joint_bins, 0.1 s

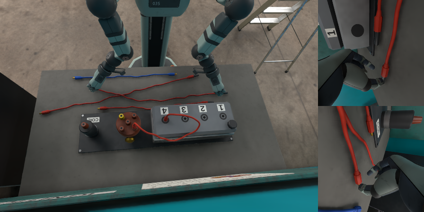R joints 115 6 12 119 62 24 21, 419 -372 33, -22 -59 -77, 93 -36 0, 15, tips 13 20 104, 13 59 105, 6 36 62, -9 34 55. L joints 114 3 22 114 65 32 5, 480 290 35, 0 65 -76, -100 0 0, 15, tips 13 -20 105, 12 -59 105, 5 -36 62, -8 -34 55. Torso joints 712. Base. Camera 863 -131 829, -37 10 -92, 9 99 7

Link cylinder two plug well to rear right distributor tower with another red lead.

124 127 128 124 128 127 129 46 128 128 128 128 128 128 128 128 128 128 128 128 124 127 127 125 128 129 129 47 128 128 128 128 128 128 128 128 128 128 128 128 128 128 128 128
